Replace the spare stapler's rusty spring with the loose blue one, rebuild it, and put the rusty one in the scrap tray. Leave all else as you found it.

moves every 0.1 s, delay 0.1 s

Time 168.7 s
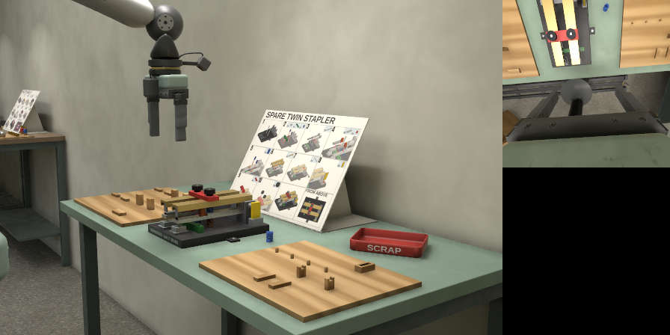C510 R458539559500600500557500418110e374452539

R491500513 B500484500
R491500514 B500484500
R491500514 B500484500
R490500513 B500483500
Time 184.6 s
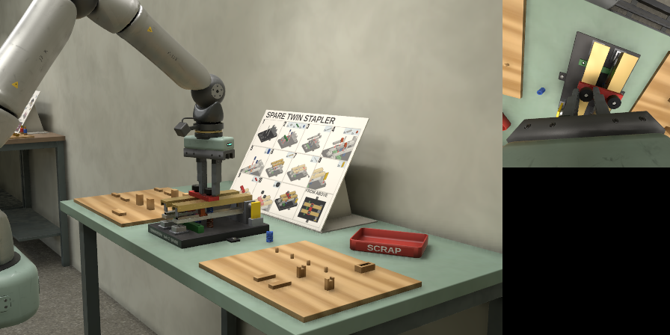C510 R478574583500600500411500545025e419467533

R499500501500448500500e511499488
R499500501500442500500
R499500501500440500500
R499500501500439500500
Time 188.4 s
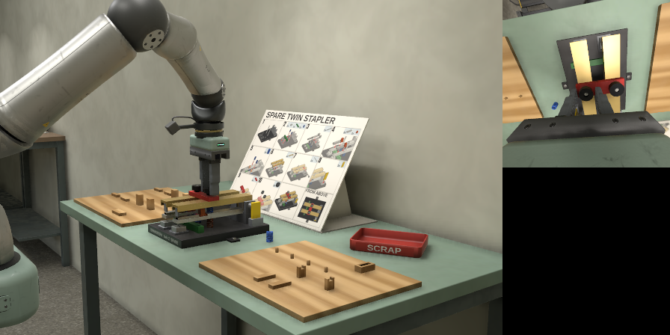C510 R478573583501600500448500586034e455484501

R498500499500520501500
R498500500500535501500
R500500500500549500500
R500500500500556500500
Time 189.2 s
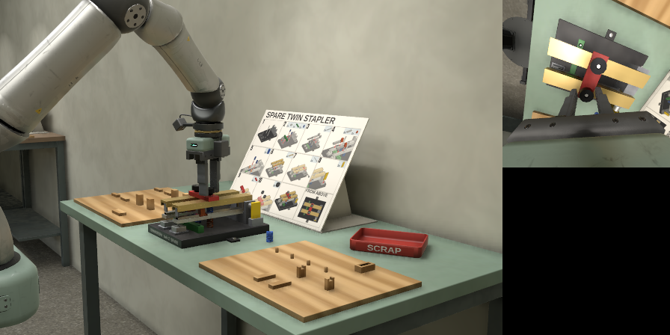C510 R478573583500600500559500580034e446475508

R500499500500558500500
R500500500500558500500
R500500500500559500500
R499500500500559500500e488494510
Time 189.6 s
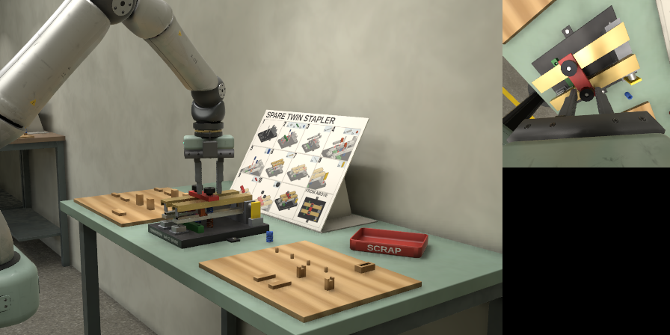C510 R478573583500600500600500504034e439471513

R500500500500558500500
R501500500500559500500
R500499500500559500500
R500500500500559500500
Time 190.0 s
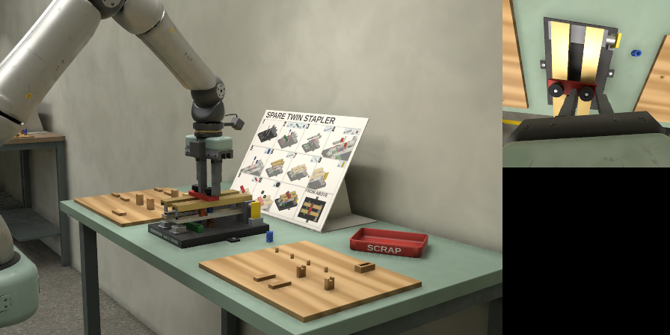C510 R478573583500600500556500417034e432468520

R500500500500559500500
R500500500500559500500
R500500500500559500500e491499509
R500500500500558500500
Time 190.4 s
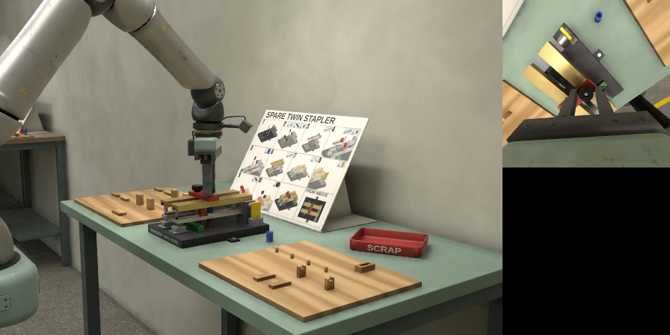C510 R478573583500600500481500402034e428467524

R500500500500558500500
R499499500500559500500
R500500500500559500500
R500500500500559500500
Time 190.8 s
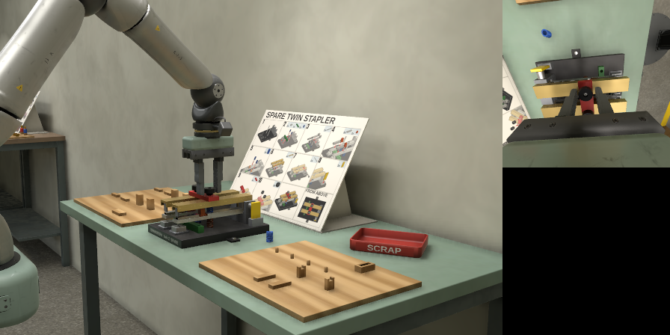C510 R478573583500600500412500453034e424467528

R500500500500558500500
R500500500500551500500
R500501500500539500466e495501505
R500500500500524500500
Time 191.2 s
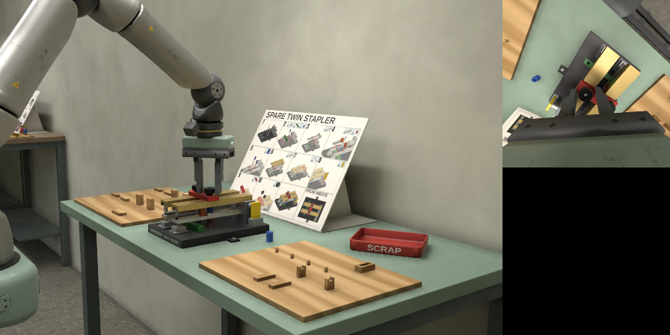C510 R478573583500600500409500542033e419467533

hold
hold
hold
R499500500500492500500
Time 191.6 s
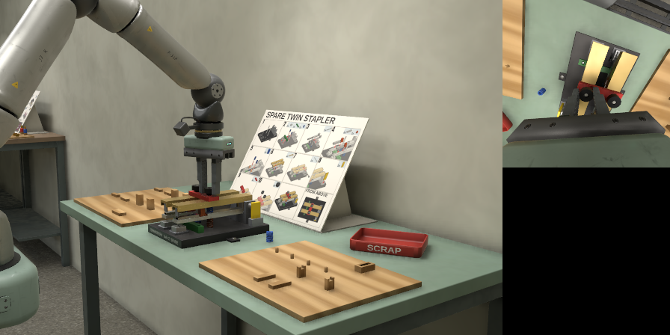C510 R478573583500600500416500554025e418467533

R499500500500480500500
R499500500500464500500
R499500500500450500500
R499500500500443500500
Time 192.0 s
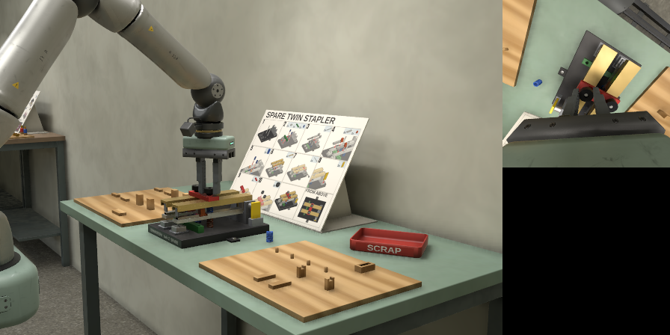C510 R478573583500600500402500518025e421467531

R499500500500440500500
R499500500500440500500
R499500500500440500500e513500488
R498500500500440500500
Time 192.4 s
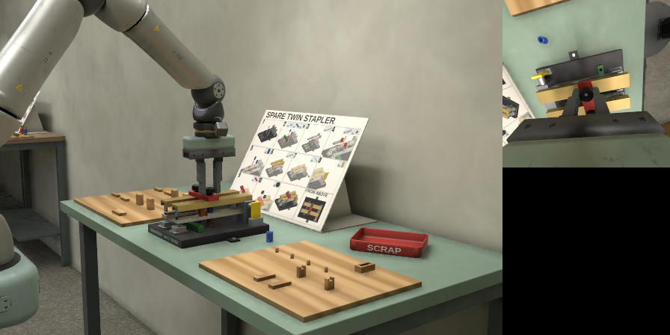C510 R478573583500600500417500445025e424467528

R498500500500440500500
R498500500500440500500
R499500500500440500500
R500500500500440500500
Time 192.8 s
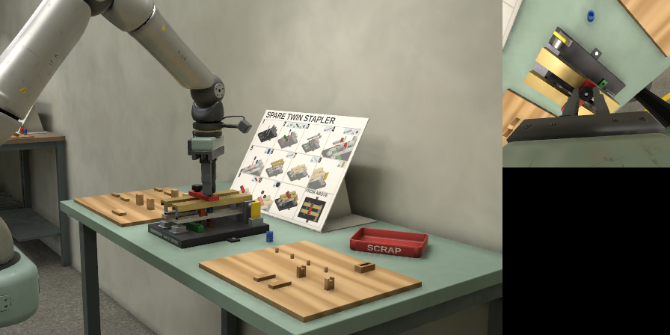C510 R478573583500600500503500400024e430468522

R500500500500440500500e514505487
R500500500500441500500
R500500501500441500500
R499500501500441500500
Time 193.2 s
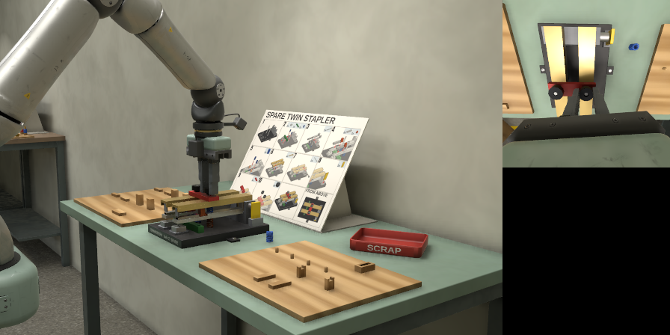C510 R478573583500600500580500441024e436470516

R499500501500441500500
R499500501500441500500e516508487
R499500501500441500500
R499500501500442500500
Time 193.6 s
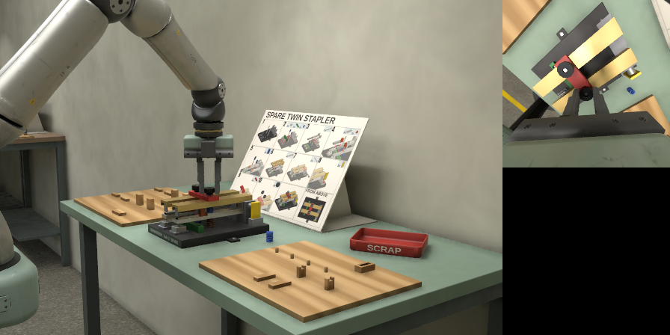C510 R478573582500600500599500515024e440472512

R498500501500441500500
R498500501500441500500
R498500501500441500500e517513486
R498500501500441500500
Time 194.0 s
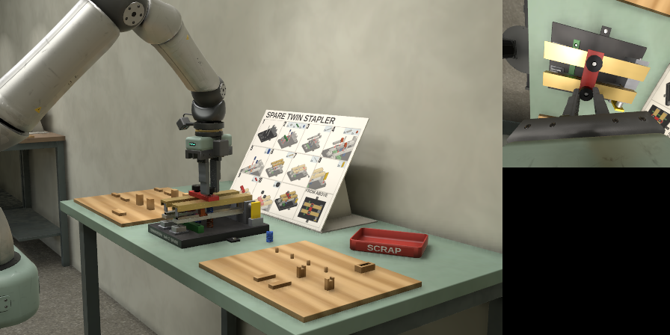C510 R478573583500600500540500591024e449477506

R497500500500441501500
R497500500500448501500
R497500500500461501500
R497500500500476501500
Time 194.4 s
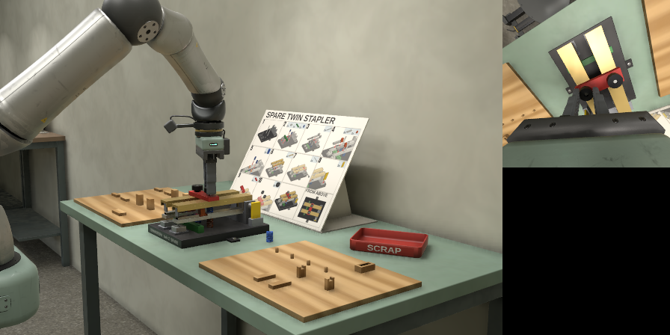C510 R478573583501600500468500595024e453482502

R497500499500490501500
hold
hold
R500500500500500500500
hold
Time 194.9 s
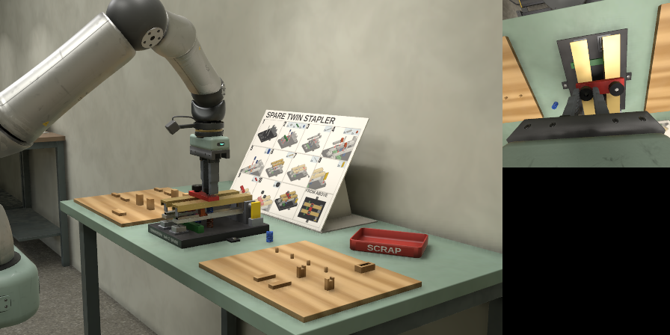C510 R478573583501600500448500585024e455483501

hold
hold
R500500500500500500510
hold
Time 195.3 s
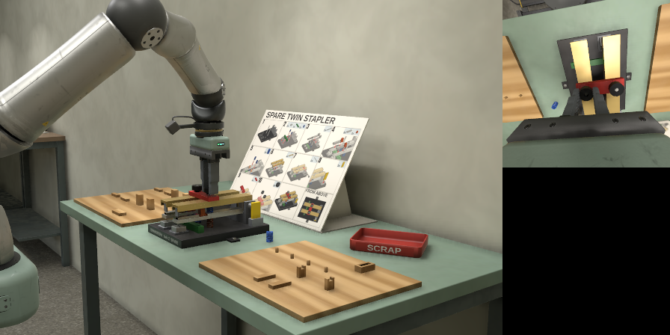C510 R478573583501600500448500585027e455483501

R499500500500502500500
R499500500500512501500
R498500499500525501500
R499500499500540500500
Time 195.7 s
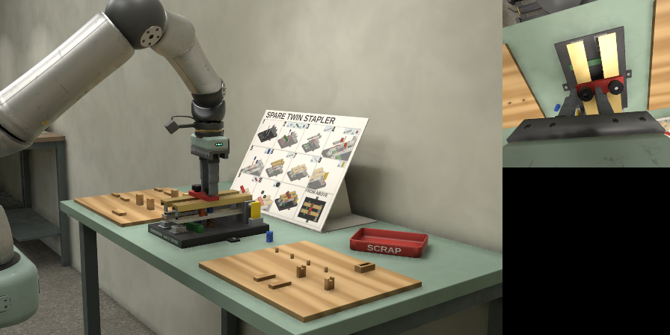C510 R478573583500600500465500594034e453482502

R499500500500552500500
R500500501500557500500
R500500500499559500500e486489512
R500499500499559500500
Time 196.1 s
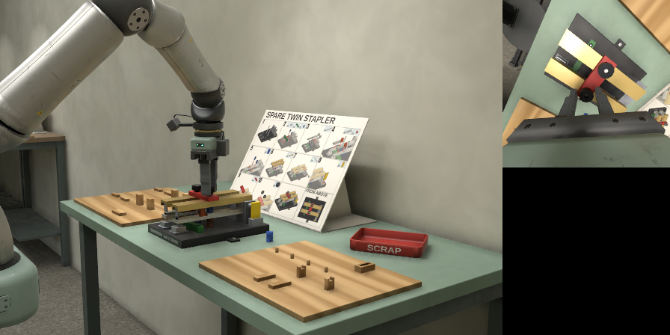C510 R478573583500600500546500589034e447476507

R500500500500559500500
R500500500500559500500
R500500500500558500500
R500500500500558500500
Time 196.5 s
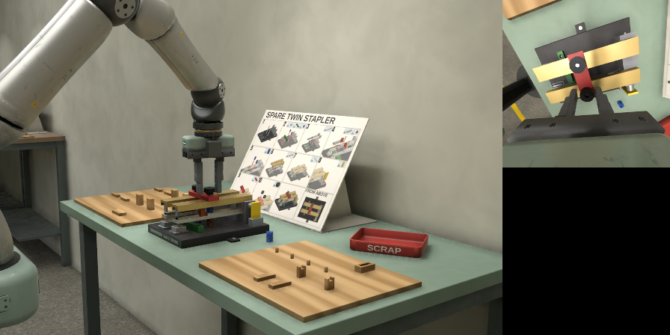C510 R478573583500600500595500530034e442473511

R500499500500559500500
R500500500500559500500e489495510
R500500500500559500500
R500500499500559500500
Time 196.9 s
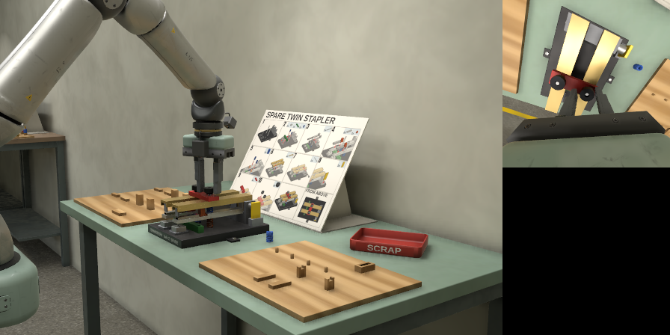C510 R478573583500600500583500445034e436470516

R500500500500559500500
R500500500500558500500
R500500500500559500500
R500500500500559500500
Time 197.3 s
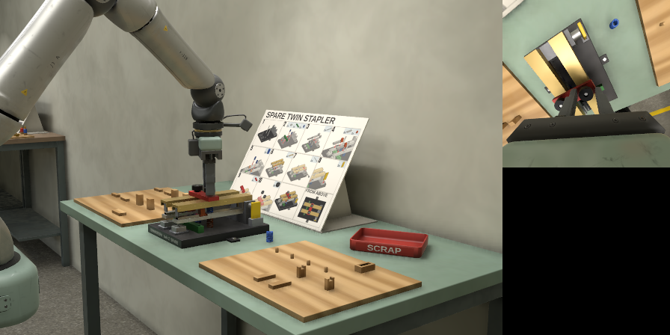C510 R478573583500600500497500400034e429467523

R500500500500559500500
R500500500500558500500e492499509
R500499500500558500500
R500500500500559500500
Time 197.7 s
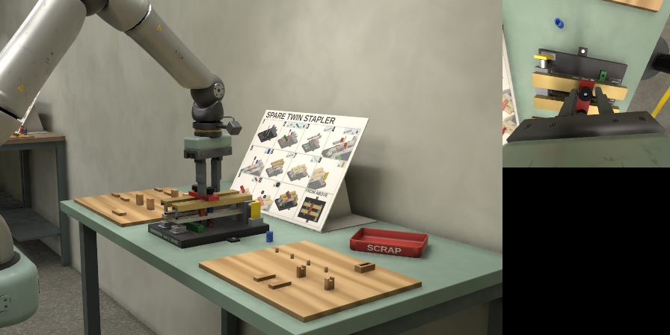C510 R478573583500600500420500440034e424467527

R499500501500559500500
R500500500500559500500
R500500500500557500500
R500500500500547500500
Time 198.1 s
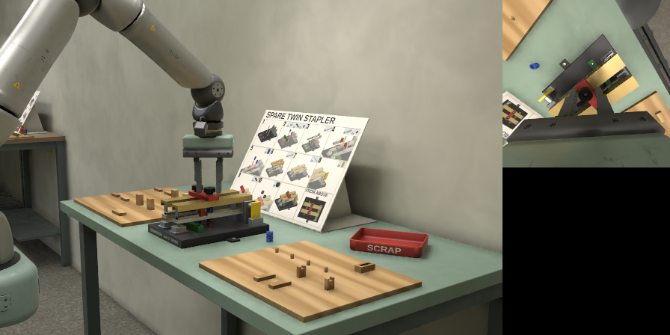C510 R478573583500600500403500524034e419467532

R500500500500535500466
R500500500500519500500
R499500500500506500500
hold
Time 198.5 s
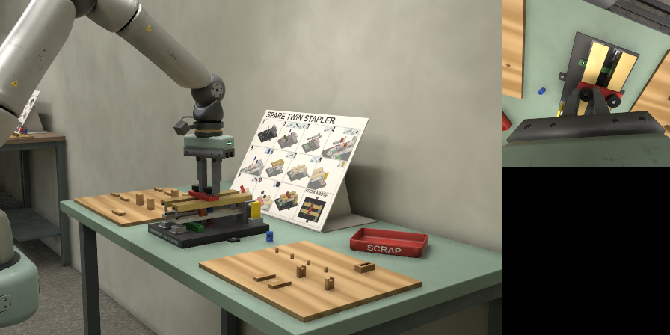C510 R478573583500600500416500555025e418467534

R499500500500498500500
R499500500500488500500
R499500500500475500500e507500493
R499500500500460500500
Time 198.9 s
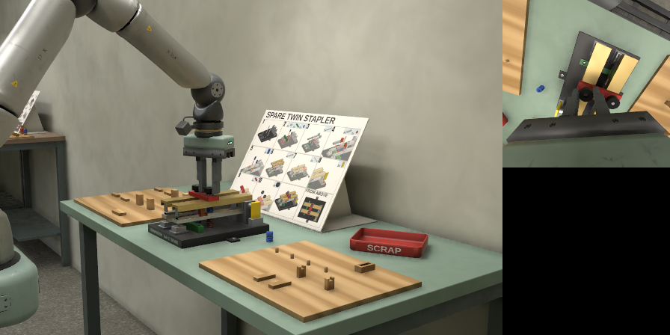C510 R478573583500600500410500544025e418467534

R499500500500447500500
R499500501500441500500
R499500501500440500500
R499500501500440500500
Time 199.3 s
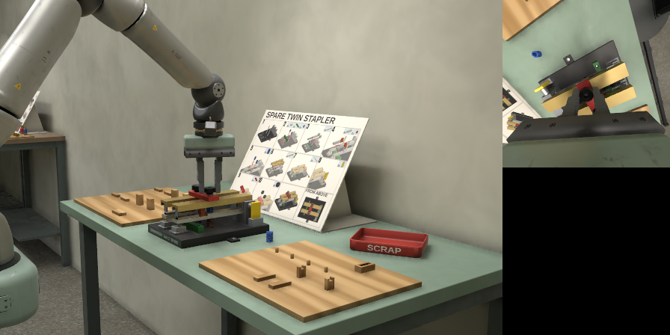C510 R478573583500600500405500469025e422467529

R498500500500439500500
R498500500500440500500e512501487
R498500500500440500500
R498500500500440500500
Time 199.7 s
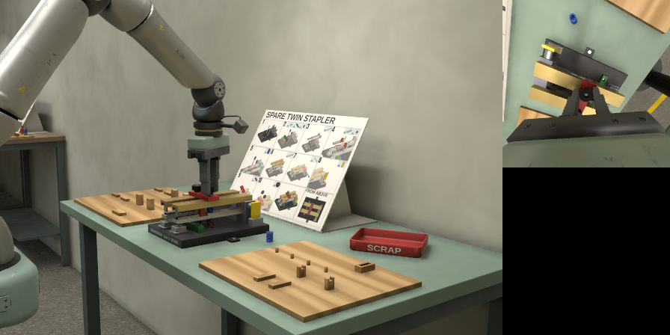C510 R478573583500600500465500406025e427467525

R498500500500439500500
R498500500500439501500
R498500500500440501500
R498500500500440501500e514505487
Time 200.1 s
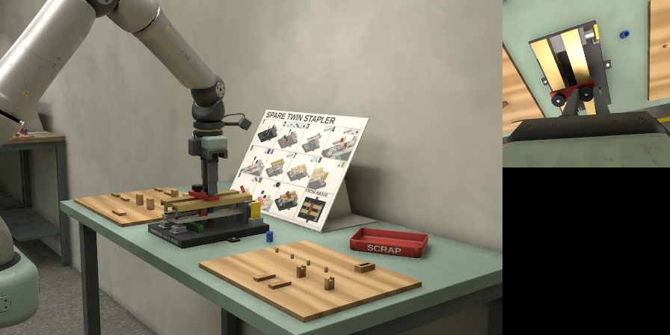C510 R478573583500600500552500414025e431468520

R498500499499440500500
R498500499499440500500
R498500499499440501500
R498500499500440501500e517508486
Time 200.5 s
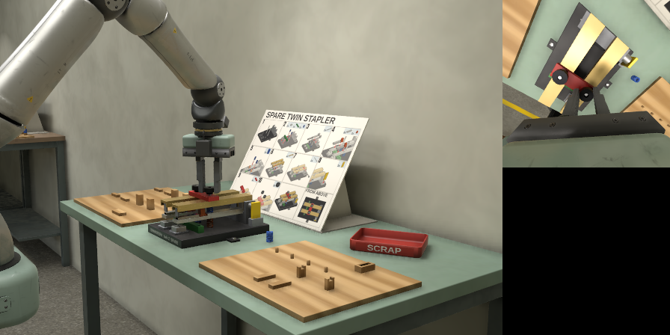C510 R478573583500600500599500487025e437470515

R499500499500439500500
R499500499500440500500
R499500499500440500500
R499500499500440500500
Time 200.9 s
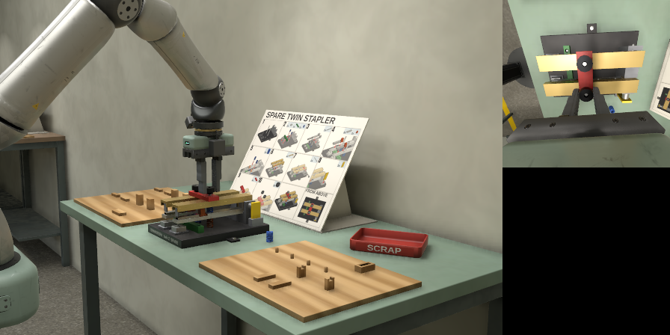C510 R478573583500600500572500569025e443473510

R499500500499440500500e518514486
R499500500500439500500
R499500500500441501500
R499500500500452501500
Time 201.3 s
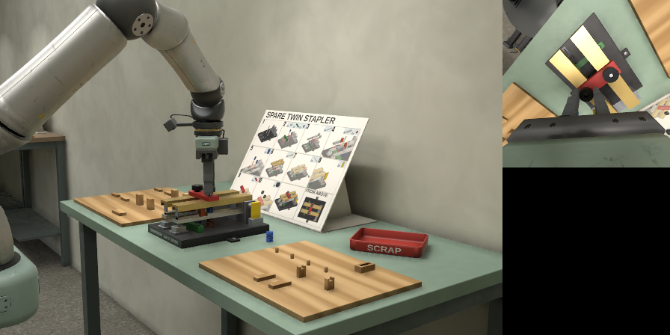C510 R478573583500600500491500600025e450479504

R499500500500465500500
R499500500500479500500
hold
hold
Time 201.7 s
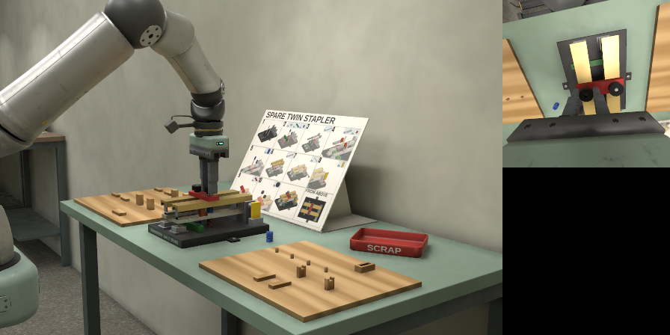C510 R478573583500600500449500586025e454482501

R499500500500500500510
R499500500500500501509
R500500500500501501500
R501500500500511500500
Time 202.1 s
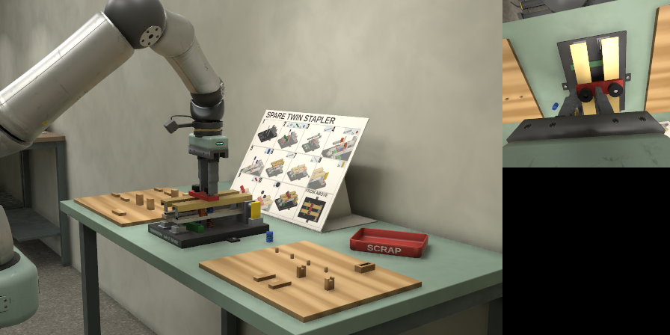C510 R478573583500600500449500586034e454483501

R500500500500524500500
R500500500500540500500
R500500500500552500500e488488509
R500499501500558500500
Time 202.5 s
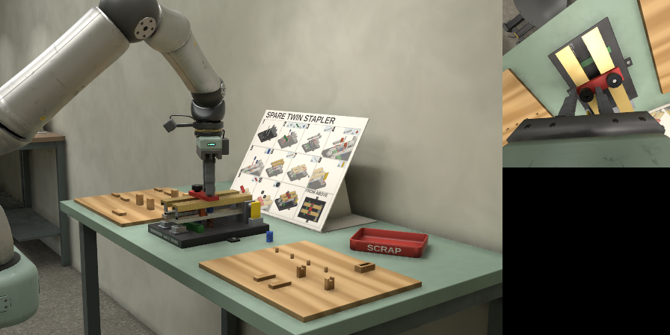C510 R478573583500600500492500600034e451480503

R500500500500559500500
R500500500500559500500
R500500500500559500500
R500500500499559500500
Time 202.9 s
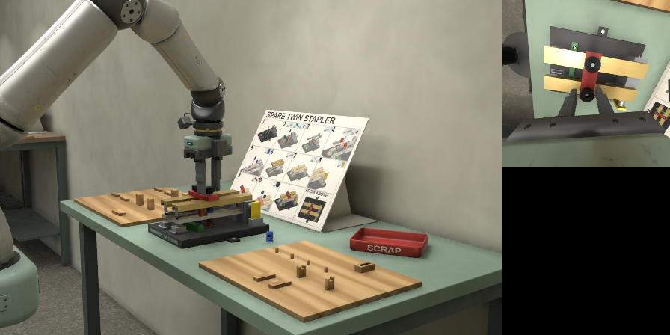C510 R478573583500600500580500560034e443473510

R500499500499558500500e487493511
R500499500500558500500
R500500500500559500500
R500500500500559500500
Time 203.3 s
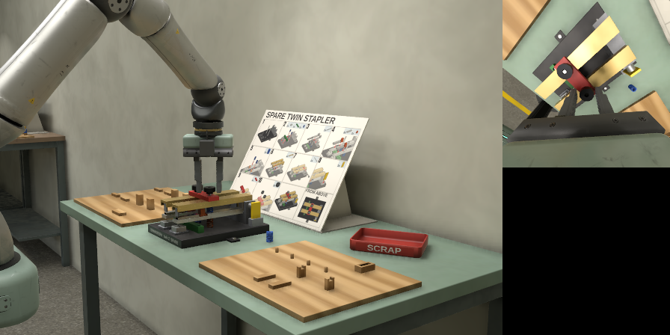C510 R478573583500600500599500486034e439471514

R500500500500557500500
R500500500500548500500
R500500500500535500466
R500500500500519500500
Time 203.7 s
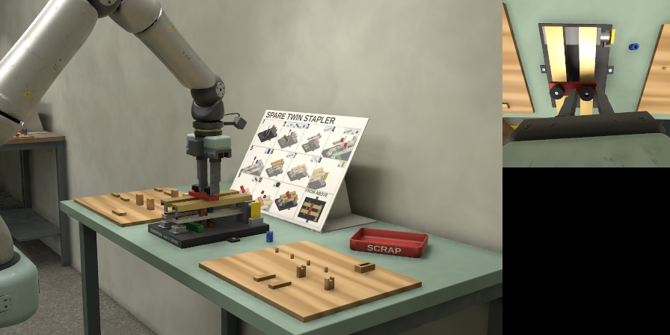C510 R478573583500600500560500420034e433469519

hold
hold
R500500500500499500500
R500500500500489500500
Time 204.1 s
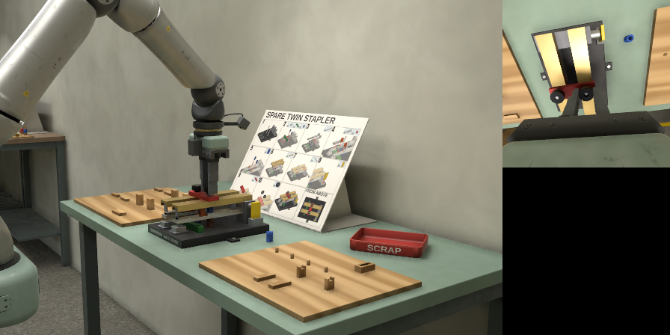C510 R478573583500600500552500414025e432468520

R499500500500475500500e507503493
R499500500500460500500
R500500501500448500500
R500500501500442500500
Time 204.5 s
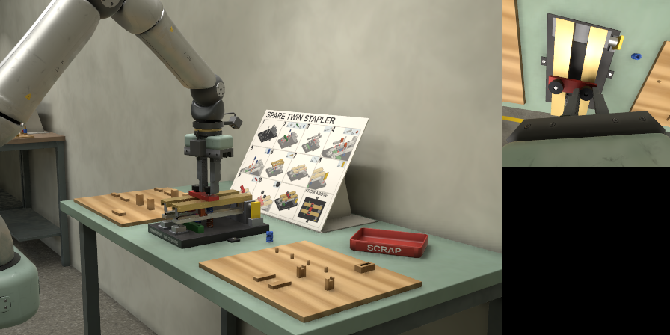C510 R478573582500600500584500446024e434469517

R499500501500441500500
R499500501500441500500
R499500501500441500500e517509486
R498500501500440500500
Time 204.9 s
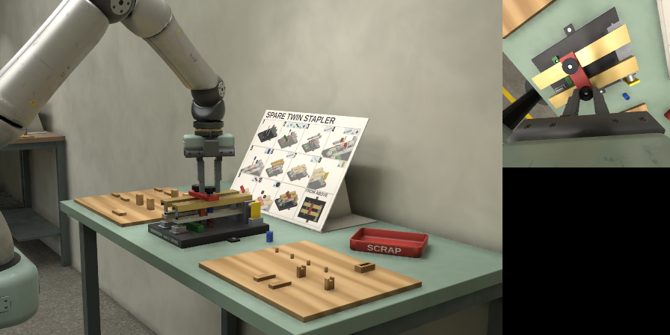C510 R478573582500600500591500542024e442473511

R498500501500440501500
R498500501500440501500
R497500501500441501500
R497499501500441501500
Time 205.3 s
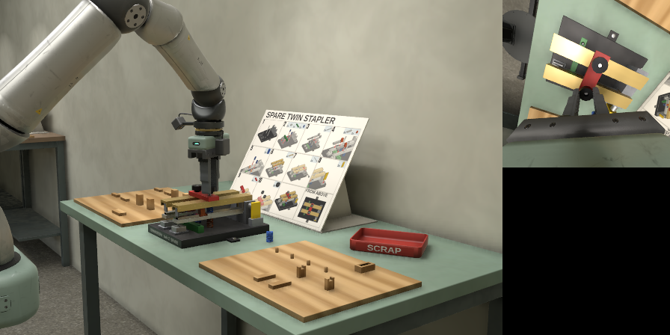C510 R478573583500600500534500594024e447476507

R497499500500442501500e517515487
R497498500500452501500
R497497500500465501500
R498498500500480500500
